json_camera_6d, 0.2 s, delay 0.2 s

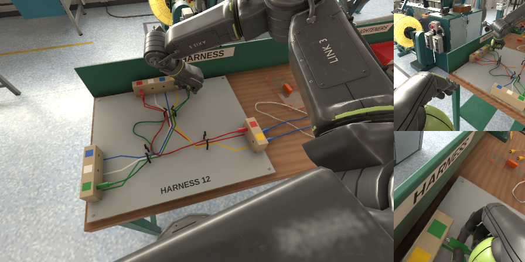R -34 -151 642, -17 41 90, 95 -18 27, 0, tips 18 36 106, 19 56 108, 6 45 62, -10 42 56, -22 42 50. L -563 45 243, 60 53 60, -29 84 -46, 96, tips 15 12 123, 21 -106 124, 4 -106 125, -13 -107 122, -28 -104 102. Base. Head -23 57. Camera 487, 0 -55 -84
{"right": {"position": [-0.034, -0.151, 0.642], "rotation": [-0.271, -0.895, 0.355, 0.947, -0.181, 0.266], "gripper": 0.000, "thumb": [0.018, 0.036, 0.106], "index": [0.019, 0.056, 0.108], "middle": [0.006, 0.045, 0.062], "ring": [-0.010, 0.042, 0.056], "little": [-0.022, 0.042, 0.050]}, "left": {"position": [-0.563, 0.045, 0.243], "rotation": [0.749, -0.097, -0.655, -0.290, 0.841, -0.457], "gripper": 0.096, "thumb": [0.015, 0.012, 0.123], "index": [0.021, -0.106, 0.124], "middle": [0.004, -0.106, 0.125], "ring": [-0.013, -0.107, 0.122], "little": [-0.028, -0.104, 0.102]}, "base": [0.000, 0.000, 0.000], "head": [-0.398, 0.989]}

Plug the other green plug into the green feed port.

{"right": {"position": [-0.039, -0.163, 0.650], "rotation": [-0.197, -0.912, 0.359, 0.967, -0.119, 0.227], "gripper": 0.000, "thumb": [0.020, 0.058, 0.091], "index": [0.024, 0.034, 0.091], "middle": [0.007, 0.045, 0.062], "ring": [-0.010, 0.042, 0.056], "little": [-0.021, 0.042, 0.050]}, "left": {"position": [-0.564, 0.046, 0.243], "rotation": [0.749, -0.098, -0.656, -0.290, 0.841, -0.457], "gripper": 0.096, "thumb": [0.015, 0.012, 0.123], "index": [0.021, -0.106, 0.124], "middle": [0.004, -0.106, 0.125], "ring": [-0.013, -0.107, 0.122], "little": [-0.028, -0.104, 0.102]}, "base": [0.000, 0.000, 0.000], "head": [-0.397, 0.988]}
